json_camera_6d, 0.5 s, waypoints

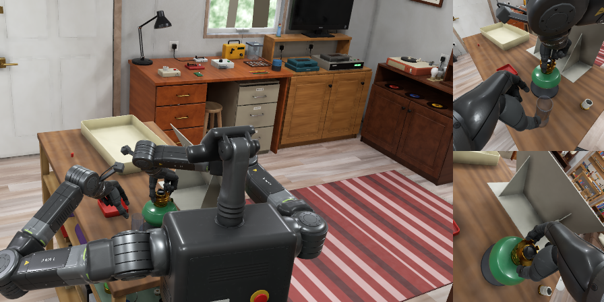R -227 151 1736, -10 90 42, 57 -29 77, 52, tips 15 14 124, 23 81 125, 7 81 125, -10 40 66, -21 39 59. L -314 178 1578, 45 77 45, 15 43 -89, 38, tips 15 -10 124, 15 -83 126, 6 -44 74, -10 -41 66, -22 -39 60. Base. Camera 1049, 10 -90 -42
{"right": {"position": [-0.227, 0.151, 1.736], "rotation": [-0.815, -0.319, 0.484, 0.570, -0.291, 0.768], "gripper": 0.052, "thumb": [0.015, 0.014, 0.124], "index": [0.023, 0.081, 0.125], "middle": [0.007, 0.081, 0.125], "ring": [-0.010, 0.040, 0.066], "little": [-0.021, 0.039, 0.059]}, "left": {"position": [-0.314, 0.178, 1.578], "rotation": [0.882, -0.465, -0.079, 0.150, 0.434, -0.888], "gripper": 0.038, "thumb": [0.015, -0.010, 0.124], "index": [0.015, -0.083, 0.126], "middle": [0.006, -0.044, 0.074], "ring": [-0.010, -0.041, 0.066], "little": [-0.022, -0.039, 0.060]}, "base": [0.000, 0.000, 0.000]}

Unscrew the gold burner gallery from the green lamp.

{"right": {"position": [-0.226, 0.151, 1.736], "rotation": [-0.949, 0.038, -0.313, -0.298, -0.430, 0.852], "gripper": 0.035, "thumb": [0.015, 0.037, 0.120], "index": [0.023, 0.068, 0.124], "middle": [0.006, 0.068, 0.122], "ring": [-0.010, 0.040, 0.060], "little": [-0.020, 0.040, 0.055]}, "left": {"position": [-0.314, 0.178, 1.577], "rotation": [0.882, -0.465, -0.079, 0.150, 0.435, -0.888], "gripper": 0.038, "thumb": [0.015, -0.010, 0.124], "index": [0.015, -0.083, 0.126], "middle": [0.006, -0.044, 0.074], "ring": [-0.010, -0.041, 0.066], "little": [-0.022, -0.039, 0.059]}, "base": [0.000, 0.000, 0.000]}
